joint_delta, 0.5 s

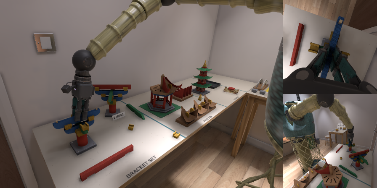R joints 101 27 49 94 100 42 -5, 784 -71 160, 9 18 -98, 91 -42 0, 15. Torso joints 815. Camera 329 357 502, 35 -86 -38, -92 -38 3

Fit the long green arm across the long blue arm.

R504502501503502502500510
